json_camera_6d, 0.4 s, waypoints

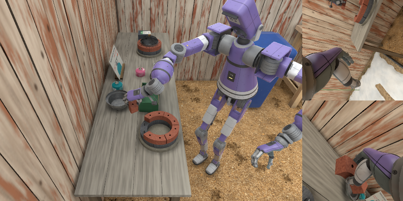R -114 20 1251, -18 44 88, -98 -6 -18, 39, tips 16 17 125, 22 71 125, 5 72 125, -12 71 121. L 562 329 1071, -19 98 9, 98 19 3, 62, tips 15 -9 125, 21 -85 126, 4 -85 126, -12 -86 122. Base. Camera 1109, 1 -74 -67
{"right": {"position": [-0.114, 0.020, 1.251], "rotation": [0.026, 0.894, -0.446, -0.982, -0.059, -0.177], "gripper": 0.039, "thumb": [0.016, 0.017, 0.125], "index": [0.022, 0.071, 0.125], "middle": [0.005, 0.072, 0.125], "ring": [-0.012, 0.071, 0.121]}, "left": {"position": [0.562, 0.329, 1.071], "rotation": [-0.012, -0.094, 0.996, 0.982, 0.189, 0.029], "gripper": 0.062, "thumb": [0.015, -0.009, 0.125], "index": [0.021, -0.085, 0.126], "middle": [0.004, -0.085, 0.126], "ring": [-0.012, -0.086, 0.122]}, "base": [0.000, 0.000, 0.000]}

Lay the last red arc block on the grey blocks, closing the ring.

{"right": {"position": [-0.114, 0.018, 1.250], "rotation": [0.028, 0.894, -0.447, -0.982, -0.060, -0.181], "gripper": 0.024, "thumb": [0.018, 0.059, 0.110], "index": [0.020, 0.049, 0.118], "middle": [0.005, 0.058, 0.121], "ring": [-0.012, 0.065, 0.120]}, "left": {"position": [0.562, 0.328, 1.071], "rotation": [0.002, -0.092, 0.996, 0.981, 0.192, 0.016], "gripper": 0.062, "thumb": [0.015, -0.009, 0.124], "index": [0.021, -0.085, 0.126], "middle": [0.004, -0.085, 0.126], "ring": [-0.012, -0.087, 0.122]}, "base": [0.021, 0.036, 0.000]}
